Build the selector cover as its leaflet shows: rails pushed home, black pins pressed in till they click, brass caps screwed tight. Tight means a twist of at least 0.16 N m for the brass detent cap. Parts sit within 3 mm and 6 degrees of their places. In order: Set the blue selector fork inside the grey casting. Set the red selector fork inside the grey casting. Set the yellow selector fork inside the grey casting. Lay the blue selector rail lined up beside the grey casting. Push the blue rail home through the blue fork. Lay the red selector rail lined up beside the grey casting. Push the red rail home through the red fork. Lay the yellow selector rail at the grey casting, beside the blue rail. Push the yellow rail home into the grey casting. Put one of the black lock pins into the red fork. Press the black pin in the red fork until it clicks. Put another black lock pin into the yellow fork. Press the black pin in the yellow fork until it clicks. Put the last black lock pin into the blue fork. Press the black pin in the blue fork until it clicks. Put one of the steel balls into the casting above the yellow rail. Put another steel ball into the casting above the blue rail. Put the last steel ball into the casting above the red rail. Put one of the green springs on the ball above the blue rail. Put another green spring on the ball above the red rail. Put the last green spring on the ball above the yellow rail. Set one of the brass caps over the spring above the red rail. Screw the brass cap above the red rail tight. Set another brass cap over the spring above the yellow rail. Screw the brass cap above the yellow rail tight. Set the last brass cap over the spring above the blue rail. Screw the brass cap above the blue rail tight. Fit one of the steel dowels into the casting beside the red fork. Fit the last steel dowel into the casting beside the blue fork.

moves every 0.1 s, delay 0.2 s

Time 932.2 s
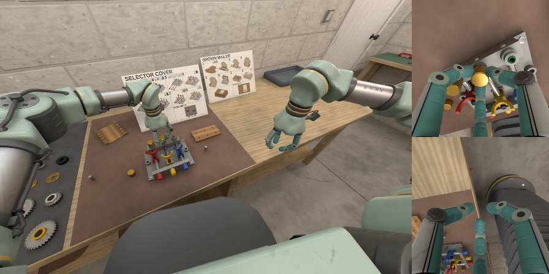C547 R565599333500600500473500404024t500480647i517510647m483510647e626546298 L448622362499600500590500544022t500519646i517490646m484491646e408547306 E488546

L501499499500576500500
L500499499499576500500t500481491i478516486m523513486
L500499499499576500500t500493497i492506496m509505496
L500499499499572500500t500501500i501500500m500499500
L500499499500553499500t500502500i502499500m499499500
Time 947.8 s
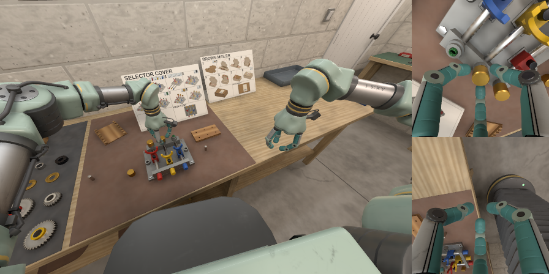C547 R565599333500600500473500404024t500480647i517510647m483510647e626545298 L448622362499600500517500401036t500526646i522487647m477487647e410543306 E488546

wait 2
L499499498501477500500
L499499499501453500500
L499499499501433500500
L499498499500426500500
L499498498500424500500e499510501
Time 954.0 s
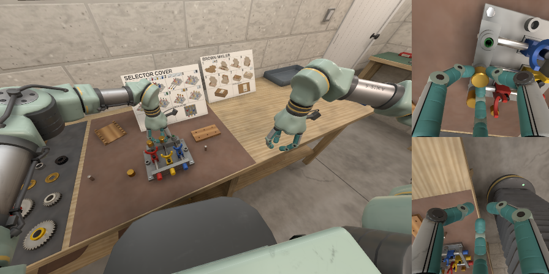C547 R565599333500600500473500404024t500480647i517510647m483510647e626545297 L448622362500600500588500452022t500518646i517491646m482490646e409545305 E488546

L498498499500553500500t500502500i502500500m499498500
L498499499500530500500t500503500i502499500m498498500
Lt500503500i503499500m497498500
L499499498t500502499i503499499
Lm499499500
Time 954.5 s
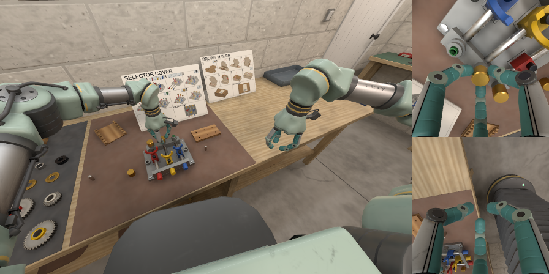C547 R565598333500600500473500404024t500480647i517510647m483510647e626545298 L448622362500600500519500402028t500522646i519489647m481489646e410543306 E488546

Lt500502500i502499500m499499500
L500499498500487500500
L500499498500464500500t500502501i501499501m499499500
L500499499500443500500i501499500
L499498499500430500500
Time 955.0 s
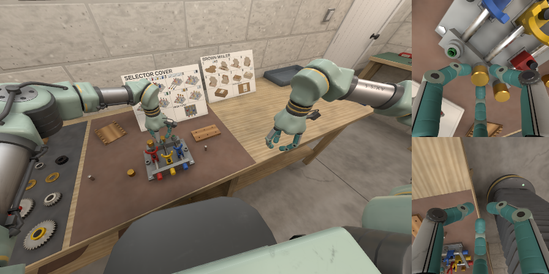C547 R565599333500600500473500404024t500480647i517510647m483510647e626545298 L447622362500600500519500402034t500525646i522488646m478488646e410543306 E488546

L499498499500425500500
L499498498501423500500
L499500497500423500500e498510500
L499500497500423500500m497502501
L499499498500423500500
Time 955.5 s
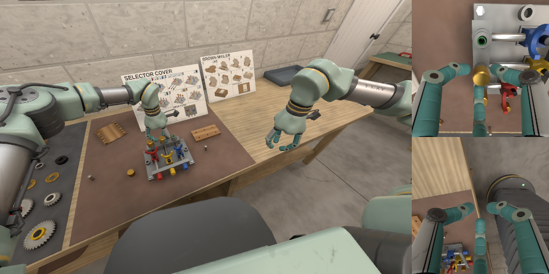C547 R565599333500600500473500404024t500480647i517510647m483510647e626545298 L448622363499600500588500453036t500526647i523487646m480485646e409544306 E488546

L500499499501423500500
L500499499501423500500
L500498499501423500500
L499499498500423500500
L499499498500423500500
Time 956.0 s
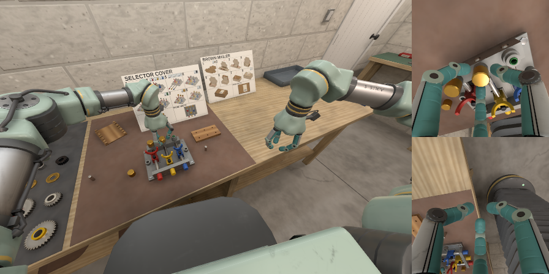C547 R565599333500600500473500404024t500480647i517510647m483510647e626545298 L448623362500600500584500555037t500526647i523487646m477487647e408548305 E488546

L499499498500423500500
L499499499500423500500
L500500497500423500500i499496501
L499500498500423500500i500496501
L499499498500423500500e500514501
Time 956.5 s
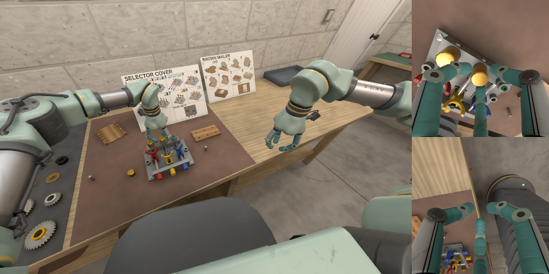C547 R565599333500600500473500404024t500480647i517510647m483510647e626545298 L448622363500600500493500600036t500526647i523490646m477487647e407550305 E488546

L499499499500423500500i499500500
L499499498500423500500i500501500
L500499499500423500500
L500499498500424500500
L500499498500424500500
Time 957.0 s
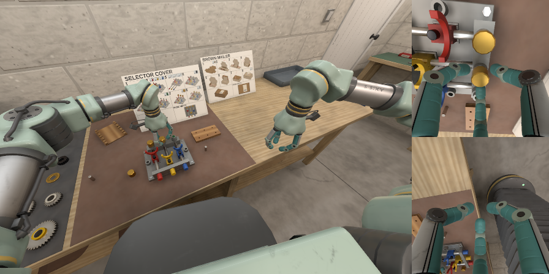C547 R565599333500600500473500404024t500480647i517510647m483510647e626545298 L448623362500600500409500541037t500526647i523486647m477487647e407555305 E488546

L499498498500424500500t500495500i495502500m505502500
L499499499500423500500
L499498499500436500500t500495500i495503500m505503500
L500499499500458500500t500495500i495503500m505503500
Lt500495500i500501500m505503500
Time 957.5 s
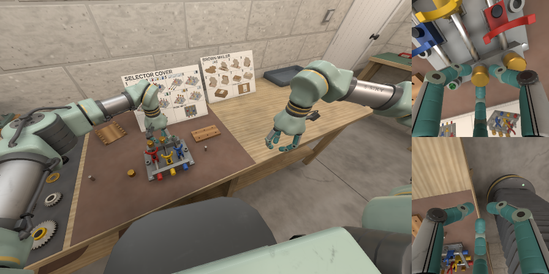C547 R565599333500600500473500404024t500480647i517510647m483510647e626545298 L448623362500600500419500441030t500523647i520488647m480488647e406560305 E488546

Lt500495498i492504497m507504497
Lt500486493i480510489m519511489
Lt500478487i471515480m527516480
L499499498500504500500t500482491i477512486m522514486
L500498498500522500500t500483491
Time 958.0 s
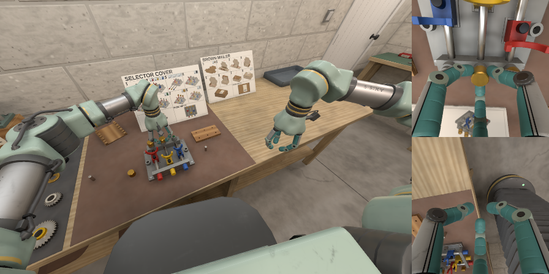C547 R565599333500600500473500404024t500480647i517510647m483510647e626545298 L448623362500600500446500416024t500520647i518491647m483490647e406562305 E488546

L500498498500543500500i478511487
L500498499500560500500
L500498499501568500500
L500498498500570499500i479513487m523511486
L500498498500571499500
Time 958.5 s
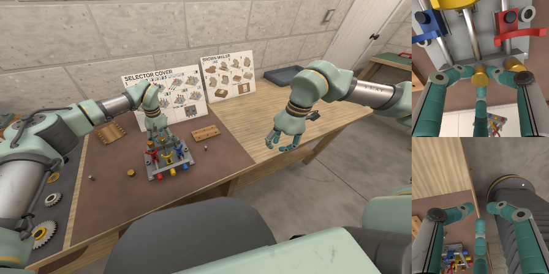C547 R565599333500600500473500404024t500480647i517510647m483510647e626545298 L448623362500600500420500440023t500519646i516490646m482492647e406560305 E488546

L500498498500571500500m524510486
L500498498500571500500
L500498498500571500500t500482491i478514486m525511485
L500498498500571499500
L500498498500571499500t500479489i475515483m527513482
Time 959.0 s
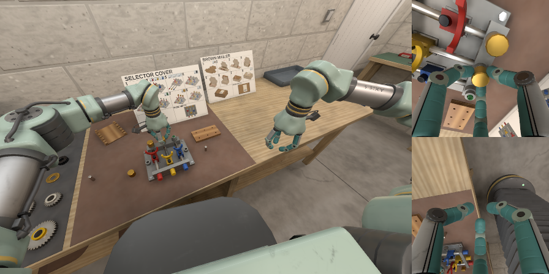C547 R565599333500600500473500404024t500480647i517510647m483510647e626545298 L448623362500600500406500533023t500519646i517490646m483491647e407555305 E488546

L500498498500571499500t500477487i472516480m530515479
L499498497500571500500t500476486i470517479m531515478
L499498497500569500500
L499498497500558500500
L499498497500545500500
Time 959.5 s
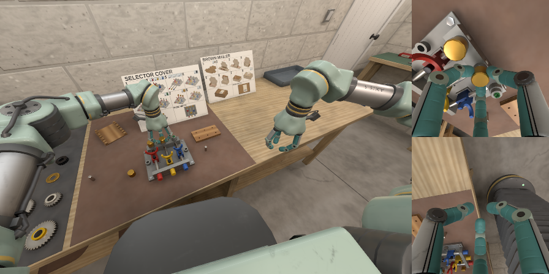C547 R565599333500600500473500404024t500480647i517510647m483510647e626545297 L448623362500600500475500597022t500519646i517491646m483491646e407551305 E488546

L499498497500535499500
L499498497500530499500
L499498497500529499500
L499498497500528500500
L499498497500528500500
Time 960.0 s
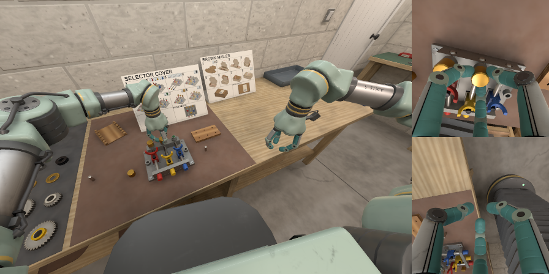C547 R565599333500600500473500404024t500480647i517510647m483510647e626545297 L448623362500600500540500592022t500519646i517490646m483491646e408549305 E488546

L499498497500528500500
L499498497500528500500
L499498497500528500500
L499497497500528500500
L499497498500528500500
